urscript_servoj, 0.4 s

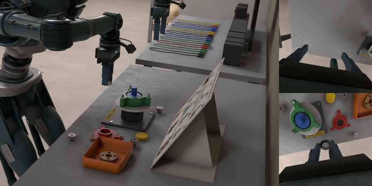R joints 97 36 -95 119 -85 87 -98, 366 -102 987, -1 -1 -100, 1 -100 1, 35. L joints 112 66 -102 101 -80 97 -145, 440 352 1062, 0 0 -100, 0 -100 0, 110. Torso joints 405. Base. Camera 841 -1533 1540, -22 90 -37, 96 27 8
servoj([1.6960, 0.6300, -1.6555, 2.0783, -1.4750, 1.5199, -1.7083]) # right
rq_move(175) # right
servoj([1.9589, 1.1542, -1.7745, 1.7645, -1.3900, 1.6901, -2.5349]) # left
rq_move(0) # left
set_torso([0.405])
set_base([0.000, 0.000, 0.0000])

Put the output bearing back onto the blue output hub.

servoj([1.6741, 0.3965, -1.6679, 1.7204, -1.4784, 1.5038, -1.8330]) # right
rq_move(198) # right
servoj([1.9599, 1.1544, -1.7740, 1.7644, -1.3889, 1.6911, -2.5349]) # left
set_base([0.000, 0.000, -0.0001])
